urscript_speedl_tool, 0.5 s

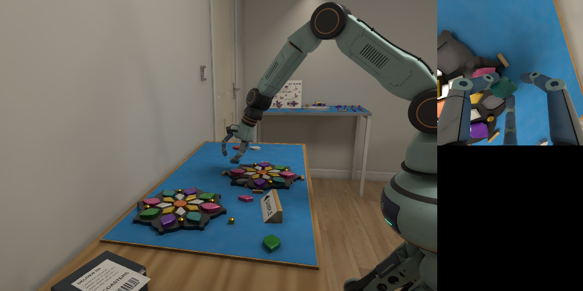R 44 354 1116, -41 91 10, -17 -19 97, 45, tips 0 -30 146, 25 14 146, -27 17 147. Base. Camera 433, -1 26 96, 100 3 0

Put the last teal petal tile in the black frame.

speedl(in_tool([-0.110, 0.018, 0.005, 0.05, 0.00, -0.07]), a=5)
rq_move(181)
set_thumb([0.000, 0.000, 0.000])
set_index([0.000, 0.000, 0.000])
set_middle([0.000, 0.000, 0.000])
set_base([0.000, 0.000, 0.000])
